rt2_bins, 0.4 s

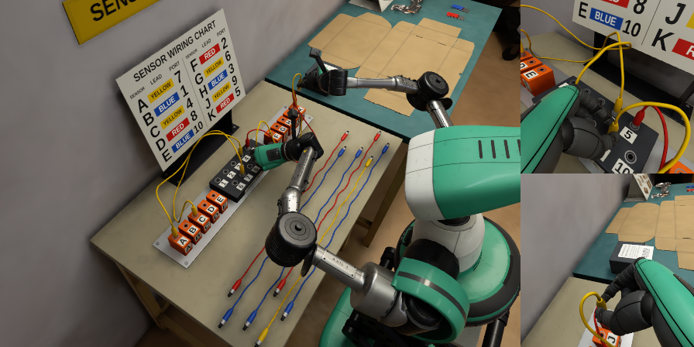R 650 -294 1048, 71 4 -71, 5 -100 0, 2, tips 16 34 124, 16 58 126, 6 45 63, -11 43 56, -22 42 50. L 660 -46 922, 56 -40 -73, -57 -82 1, 0, tips 17 -37 124, 19 -59 126, 7 -45 63, -10 -43 56, -22 -42 51. Base. Camera 224 624 1805, 34 -53 -78, -83 -55 2

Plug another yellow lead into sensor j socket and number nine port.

0 128 128 128 128 128 128 255 128 128 128 128 128 128 128 128 128 128 128 128 128 128 128 128 129 124 128 128 128 254 129 126 127 129 130 126 128 128 128 128 128 128 128 128 128 128 128 128
